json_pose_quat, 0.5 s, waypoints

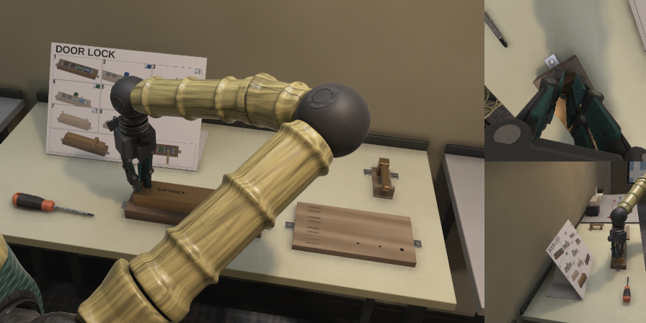R 614 -66 86, 2 1 -100, 77 -64 1, 16. Base. Camera -261 -536 910, 76 19 -62, 28 -96 5
{"arm": {"position": [0.614, -0.066, 0.086], "rotation": [0.001, -0.906, -0.423, -0.011], "gripper": 0.016}, "base": [0.000, 0.000, 0.000]}

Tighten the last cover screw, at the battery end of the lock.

{"arm": {"position": [0.603, -0.064, 0.086], "rotation": [0.005, -0.571, -0.821, -0.003]}}
